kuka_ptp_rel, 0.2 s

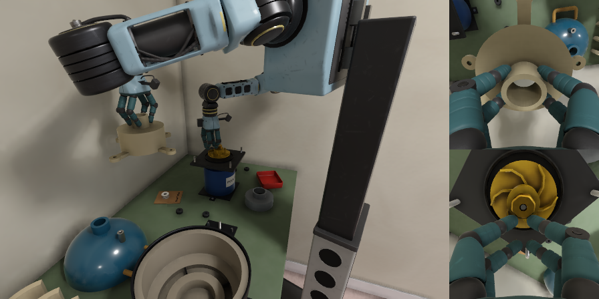R joints 46 19 -74 88 48 -87 -85, 426 -36 223, 0 0 -100, -86 51 0, 10, tips 18 -15 128, 19 11 128, -19 10 127, -19 -10 127. L joints 61 54 -62 106 75 -98 -34, 466 246 396, 0 0 -100, -17 99 0, 30, tips 18 23 130, 19 -23 130, -19 -24 130, -19 24 130. Torso joints 929. Base. Camera -153 628 594, 55 -73 -40, -80 -60 -1

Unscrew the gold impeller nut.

R: PTP_REL {A1 -0.90, A2 3.81, A3 0.58, A4 3.12, A5 0.59, A6 0.12, A7 -0.21}
R: GRIP(27.8)
R: SET_thumb({thumb_x 0.0, thumb_y 0.3, thumb_z 1.2})
R: SET_index({index_x 0.0, index_y 1.2, index_z 0.6})
L: PTP_REL {A1 0.05, A2 -0.12, A3 -0.03, A4 0.01, A5 -0.04, A6 -0.08, A7 0.12}
L: GRIP(14.5)
